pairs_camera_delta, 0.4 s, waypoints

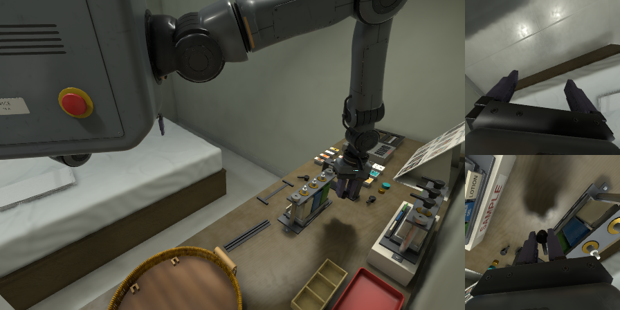R 375 126 744, 2 86 51, -100 -1 5, 22. L -370 -101 1004, 1 86 51, -99 8 -11, 94. Base. Camera 1423, -1 -86 -51

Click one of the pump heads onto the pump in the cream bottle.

R: position x=-87 y=-47 z=-23 rotation rx=-0.7 ry=-25.0 rz=-14.5 grip=-22 | L: position x=+0 y=+0 z=+0
